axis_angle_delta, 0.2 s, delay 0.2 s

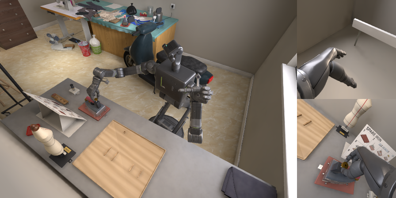R 548 -379 189, 0 0 -100, 99 10 0, 9, tips 16 30 124, 16 63 125, 6 45 62, -10 43 56, -22 41 51. L 412 309 663, 84 -32 44, 0 -81 -59, 96, tips 15 12 123, 21 -106 124, 4 -106 125, -13 -107 122, -28 -104 102. Base. Camera 871 462 1088, -51 -44 -74, -67 74 3

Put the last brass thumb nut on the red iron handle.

right position: 0.0 0.2 -0.1; rotation: -0.78 -0.59 0.21 0.2; gripper: 0.0; thumb: 0.2 1.6 -0.5; index: 0.2 -1.6 -0.5; middle: 0.0 0.0 0.0; ring: 0.0 0.0 0.0; little: 0.1 -0.1 0.1
left position: 0.0 0.0 0.0
base: 0.0 0.0 0.0
